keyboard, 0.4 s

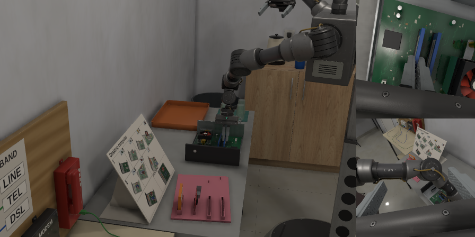R 427 225 1957, -59 50 -64, -73 1 68, 110. L 246 844 1949, -7 94 -33, -98 0 21, 5. Base. Camera 893, 0 35 94, 100 -1 0

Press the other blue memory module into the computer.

L> f1 x5
